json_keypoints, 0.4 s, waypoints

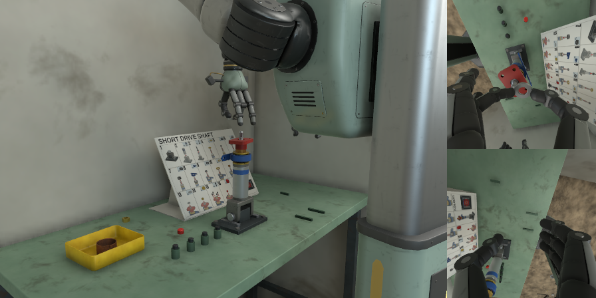R 457 -309 279, 0 0 -100, -85 -53 0, 63, tips 0 -41 144, 23 40 146, 0 40 146, -23 39 147. L 467 12 340, 0 0 -100, 100 -3 0, 23, tips 0 23 129, 23 -78 145, 0 -18 131, -23 -77 145. Base. Camera -437 635 423, 83 -54 -16, -55 -84 0
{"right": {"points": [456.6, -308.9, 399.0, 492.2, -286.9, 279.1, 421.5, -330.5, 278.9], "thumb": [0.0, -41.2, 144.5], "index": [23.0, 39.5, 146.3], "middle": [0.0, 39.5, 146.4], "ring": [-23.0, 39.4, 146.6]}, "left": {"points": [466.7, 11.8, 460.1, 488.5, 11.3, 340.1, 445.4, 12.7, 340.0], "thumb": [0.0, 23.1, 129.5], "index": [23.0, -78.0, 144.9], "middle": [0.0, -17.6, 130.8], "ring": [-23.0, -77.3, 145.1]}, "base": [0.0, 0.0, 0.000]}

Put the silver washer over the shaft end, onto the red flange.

{"right": {"points": [457.1, -308.8, 399.0, 493.1, -286.6, 279.1, 421.8, -330.6, 278.9], "thumb": [0.0, -41.7, 144.5], "index": [23.0, 39.9, 146.4], "middle": [0.0, 39.9, 146.5], "ring": [-23.0, 39.8, 146.6]}, "left": {"points": [452.8, -11.2, 444.2, 466.3, -10.8, 324.2, 437.9, -11.6, 324.3], "thumb": [0.0, 18.8, 127.5], "index": [23.0, -77.6, 145.1], "middle": [0.0, -10.0, 127.6], "ring": [-23.0, -78.1, 145.0]}}
